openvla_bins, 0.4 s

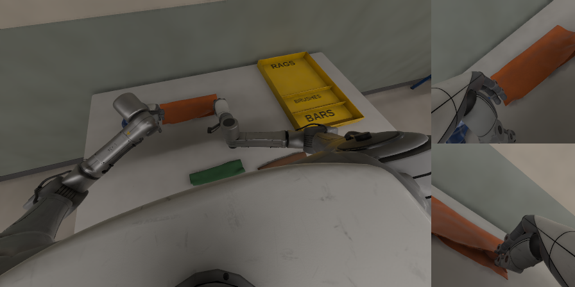R 3 -190 797, -13 -11 98, -15 -98 -13, 0, tips 17 42 135, 26 53 135, 6 51 135, -11 47 60. L -267 -96 697, 6 55 84, 18 82 -55, 60, tips 12 -13 134, 26 -89 135, 7 -89 135, -11 -43 71. Base. Camera 1461, 0 -44 -90

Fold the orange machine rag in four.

126 128 128 126 128 128 0 126 118 131 130 138 131 129 137 130 128 126 130 128 128 127 128 128 128 147 128 128 128 128 128 128 128 128 128 128 128 128 128 128 128
